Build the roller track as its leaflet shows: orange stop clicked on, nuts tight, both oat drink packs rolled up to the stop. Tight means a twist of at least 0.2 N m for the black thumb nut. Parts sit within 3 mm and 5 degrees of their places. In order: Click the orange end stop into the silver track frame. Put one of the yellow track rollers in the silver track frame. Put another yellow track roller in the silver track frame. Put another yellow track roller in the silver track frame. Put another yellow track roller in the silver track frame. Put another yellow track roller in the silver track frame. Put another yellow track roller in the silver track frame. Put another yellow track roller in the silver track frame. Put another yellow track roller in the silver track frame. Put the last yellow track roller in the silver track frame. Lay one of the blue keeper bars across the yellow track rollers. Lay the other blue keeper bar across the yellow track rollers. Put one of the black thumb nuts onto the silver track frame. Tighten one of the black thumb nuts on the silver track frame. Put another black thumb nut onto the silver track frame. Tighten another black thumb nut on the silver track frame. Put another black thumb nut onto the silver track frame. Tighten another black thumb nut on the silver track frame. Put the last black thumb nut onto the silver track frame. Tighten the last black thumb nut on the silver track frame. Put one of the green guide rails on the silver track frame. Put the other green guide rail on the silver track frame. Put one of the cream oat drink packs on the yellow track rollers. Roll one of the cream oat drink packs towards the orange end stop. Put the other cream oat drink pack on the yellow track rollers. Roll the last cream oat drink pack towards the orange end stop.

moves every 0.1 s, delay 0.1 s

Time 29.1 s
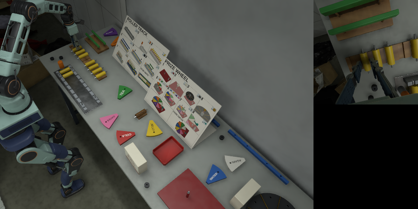C554 R362795590500600500561500421031e342678518

hold
hold
R500500500500500500486
hold
hold
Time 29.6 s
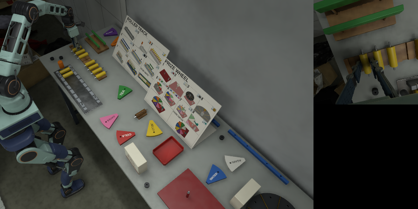C554 R362797590500600500561500421027e342679518

hold
hold
hold
R500499500500500500490
hold
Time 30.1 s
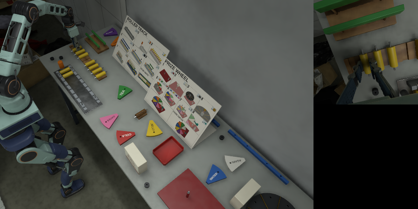C554 R362797590500600500561500421023e342679518

R500500500
hold
R500500500
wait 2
R500486498
R501473492
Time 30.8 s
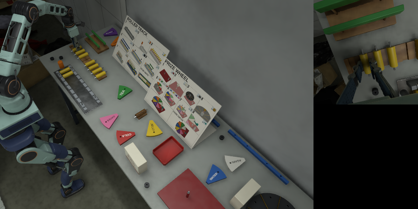C554 R362795590500600500561500421023e342678517

R502469476
R502476458
R503481443
R503485434
R504490431
